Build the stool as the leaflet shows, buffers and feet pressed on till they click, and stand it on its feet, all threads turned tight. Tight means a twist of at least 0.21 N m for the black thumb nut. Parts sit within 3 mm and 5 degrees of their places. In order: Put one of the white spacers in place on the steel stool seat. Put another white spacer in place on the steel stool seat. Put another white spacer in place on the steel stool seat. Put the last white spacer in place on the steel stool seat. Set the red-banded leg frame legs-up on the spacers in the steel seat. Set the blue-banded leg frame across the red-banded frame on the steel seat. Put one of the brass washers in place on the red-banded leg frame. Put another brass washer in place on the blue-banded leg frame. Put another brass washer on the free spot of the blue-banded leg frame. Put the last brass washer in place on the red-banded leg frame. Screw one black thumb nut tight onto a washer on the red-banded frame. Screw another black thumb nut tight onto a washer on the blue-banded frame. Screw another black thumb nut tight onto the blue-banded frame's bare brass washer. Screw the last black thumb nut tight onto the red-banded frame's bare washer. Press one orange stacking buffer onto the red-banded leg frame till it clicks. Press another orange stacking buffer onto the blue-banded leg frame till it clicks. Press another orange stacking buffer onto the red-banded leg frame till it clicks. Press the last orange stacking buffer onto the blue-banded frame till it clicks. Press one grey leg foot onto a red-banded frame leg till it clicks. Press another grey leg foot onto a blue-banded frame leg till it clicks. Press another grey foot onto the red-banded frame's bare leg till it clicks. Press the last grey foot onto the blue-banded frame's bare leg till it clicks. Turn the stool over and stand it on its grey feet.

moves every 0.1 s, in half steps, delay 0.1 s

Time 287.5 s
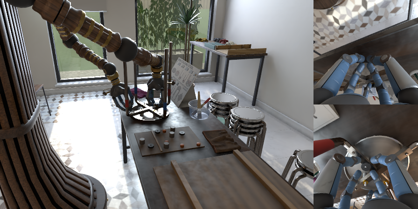C524 R504658611500600500426500433047t500467678i534500679m500534679r466500679e468553519 L457666608538592495446527580016t500518679i518500679m500482679r482500679e352566671

R499498496500486500500
Lm499499501
R498498497
hold
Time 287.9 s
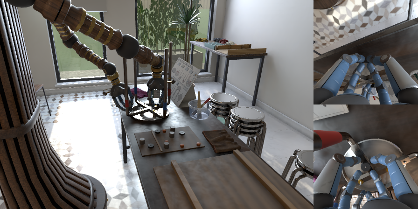C524 R505658611500600500435500424047t500467678i534500679m500534679r466500679e470550520 L457666608538592495446527580015t500518679i518500679m500482679r482500679e352566671

R499498498 Lr498501501
hold
R499500498
hold
Lm499498501
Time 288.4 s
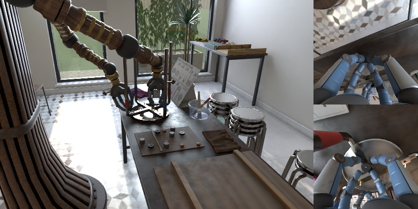C524 R505658611500600500435500424047t500467678i534500679m500534679r466500679e470550520 L457666607538592494446527580015t500518679i518500679m500482679r482500679e352566671

R498498497
hold
R498498497500502500500t500505500i494500500m500494500r506500500
R499498498500506500500t500511500i488500500m500488500r511500500
R499498498500514500500t500511500i488500500m500488500r512500500
R498498497500524500500t500502499i495500498m500495498r504500498e499496506
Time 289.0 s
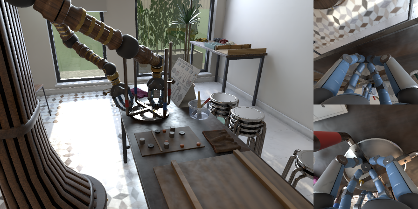C524 R504658611500600500432500426032t500474679i526500679m500526679r473500679e470550520 L457666607538592494446527580015t500518679i518500679m500482679r482500679e352566671

R498498497502542499500t500508495i486500492m500487492r513500493
R499498498502562499500t500514491i477501486m500479487r520500488
R499496498500574500500t500515492i477502487m499479488r521499489 Lr499501501
R499496498500578500500
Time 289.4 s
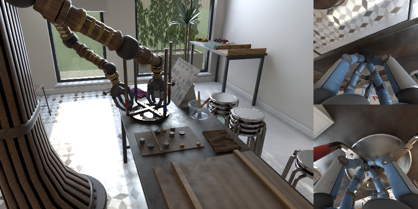C524 R504658611500600500410500457026t500477677i523498678m500523677r478501677e470551519 L457666607538592494446527580015t500518679i518500679m500482679r482500679e352566671

R499496498500580500500t500516492i475503486m500477487r522498488e493500507
R498494497500580500500t500514493i478503487m499479488r519497489
R498496497500578500500t500512494i480503489m499481490r517497491
R498496497500580500500 Lr499500501
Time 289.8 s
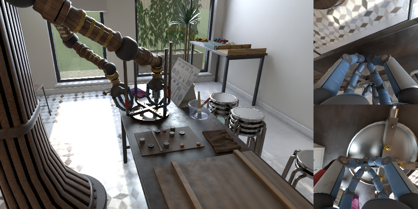C524 R505658611500600500401500517026t500477677i523499678m500523677r478501677e469552519 L457666608538592494446527580015t500518679i518500679m500482679r482500679e352566671

R498496497500580500500t500515492i477503487m500478488r520497488
R498496497500580500500t500514493i478504488m499480489r519497489
R496496498500580500500t500516491i475505485m498477486r522495487e492502506
R496496498500580500500t500518489i472505483m497474484r525495485
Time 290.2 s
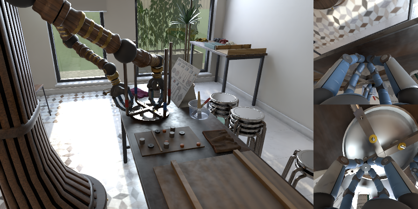C524 R505658611500600500435500576025t500477677i523496678m503522677r478504677e467555519 L457666608538592494446527580015t500518679i518500679m500482679r482500679e352566671

R497496500500580500500t500516491i475508485m495477486r523492486
R499494498500580500500t500517490i474509484m493476485r525489484
R499494498502580499500t500518489i474511483m490475484r526488483e496502505
R499496498502580499500i474512483m489475484r526487483
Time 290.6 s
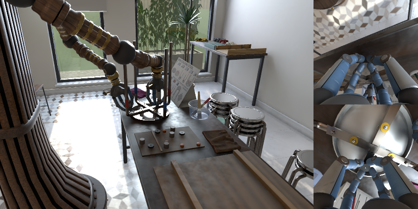C524 R505658611500600500483500598023t500478677i521495677m505521677r479505677e466556519 L457666608538592494446527580015t500518679i518500679m500482679r482500679e352566671

R499494498500580500500 Lm498498501
R497494500500580500500
R497496500500566500500i474513483m488475484r526487483
R499496498500546500500
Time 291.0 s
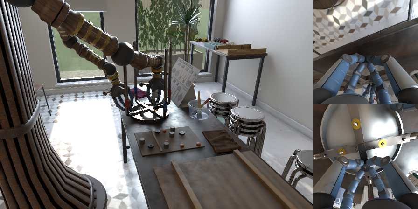C524 R505658611500600499545500590023t500478677i520496677m504521677r478503677e464558519 L457666608538592495446527580015t500518679i518500679m500482679r482500679e352566671

R498498497500496500500 L499498498500500500500
Ri475514484m487475485r527486483
Lm500499500
Lm501501499r500500501
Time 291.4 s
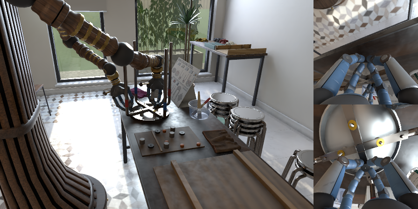C524 R504658611500600499542501591023t500478677i520499677m502521677r478502677e464558519 L457666608538592494446527580016t500518679i518500679m499481679r482500680e352566671

Rm488475484r527487482 Lr501500500
Rt501516491i478509487m490478487r524489486 Lm501501500
Rt500507496i491504495m496491495r510496495
R498496497t500499500i500499500m501500500r500501500
Rt500499500i501500500m500501500r499500500
R499498498t500499500i501501500m499501500r499499500 Lr500500499
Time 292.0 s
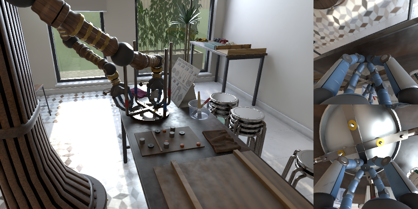C524 R504658611500600499542501591026t500476677i522498678m504522677r476503678e464558519 L457666608538592494446527580016t500518679i518500679m500482679r482500679e352566671

Rt500498500i502501500m499502500r498499500
Rt500496500i505501500m499505500r496499500
Rt500493500i508502500m498507500r494498500
Rt500495501i507501501m498506501r495498501
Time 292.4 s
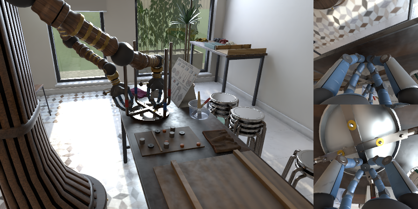C524 R505658611500600499543501590033t500473677i525498677m503526677r473502678e464558520 L457666608538592494446527580016t500518679i518500679m500482679r483500678e352566671

Rm498504501
R499480496r498500501 L499500498
R498458494i501501501 L499502498m501500499
R489440485500496500500r499500500
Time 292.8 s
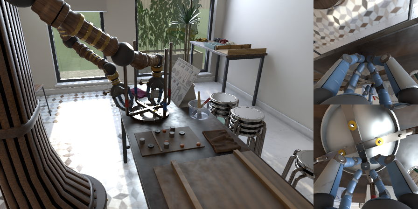C524 R505655611500600499543500590042t500469678i531499678m500531678r469500679e464558519 L457666608538592494446527580015t500518679i518500679m500482679r483500678e352566671

R477436475500488500500m500501501 L499502498
R462464451500478500500e517520431 L498502497
R446498428501468502500e507536414 L498504497m500500501r499500501
R444512412500458503500t500499500e498542405
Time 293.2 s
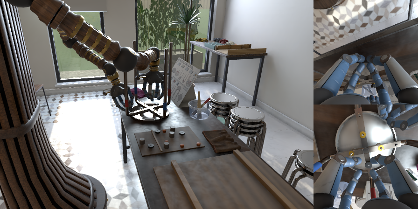C524 R497646601501600501528499596043t500469678i532500679m500532679r469500679e469564500 L457666608538592494446527580015t500518679i518500679m500483678r483500678e352566671

R454512405498450501500e498536405
R469510402498446501500e501524406 Lr499500501
R476506399498448504500e501516406 Lm500499501
R482502397498458504500e497512406
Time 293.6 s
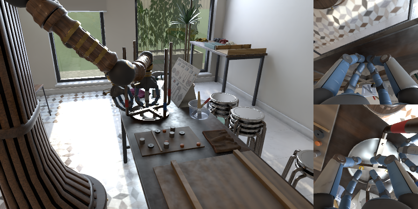C524 R490648583501600501494499600044t500468678i532500679m500532679r469500679e468570483 L456666608538592494446527580015t500518679i518500679m500483679r482500679e352566671

R483500394498468501500e491510405 Lr499500501
R485500393498478501500e486508404 Lm500498501
R490502394497486502500e483506408
R518502401497482502500e494490420
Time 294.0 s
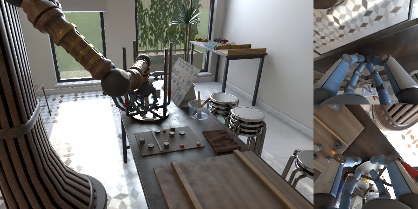C524 R486648560501600501473499596044t500468678i532500679m500532679r469500679e466573460 L456666608538592494446527580015t500518679i518500679m500483679r482500679e352566671

R547504412498470501500e512472435
R573506430498458501500 Lr499500501
R590506447498452501500 Lm500498501
R596502463498448501500
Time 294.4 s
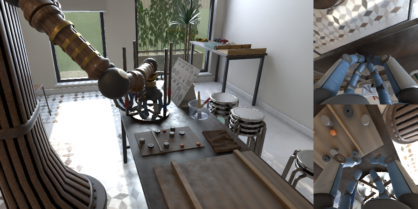C524 R499649543500600501448499586044t500468678i532500679m500532679r469500679e467568444 L456666608538592495446527580015t500518679i518500679m500483679r482500679e352566671

R599502470500446500500
R600506475500446500500 Lm500497501
R600508478499448498500
R595512481500450497500
